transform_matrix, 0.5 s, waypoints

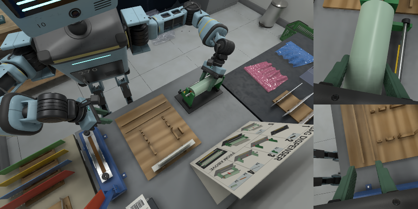R 428 -6 214, -10 49 -86, 98 21 1, 36. L 374 512 110, 34 -44 -83, -94 -21 -27, 58. Base. Camera 736 94 758, -46 18 -87, 35 94 0
right matrix: -0.188 0.977 -0.103 0.428 0.844 0.214 0.492 -0.006 0.503 0.006 -0.864 0.214; gripper: 0.036
left matrix: 0.052 -0.940 0.338 0.374 -0.877 -0.206 -0.435 0.512 0.478 -0.274 -0.834 0.110; gripper: 0.058
base: 0.000 0.000 0.000

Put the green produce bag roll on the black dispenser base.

right matrix: -0.188 0.977 -0.103 0.428 0.843 0.214 0.493 -0.007 0.503 0.006 -0.864 0.214
left matrix: 0.069 -0.949 0.308 0.376 -0.874 -0.207 -0.440 0.512 0.481 -0.239 -0.843 0.098; gripper: 0.048
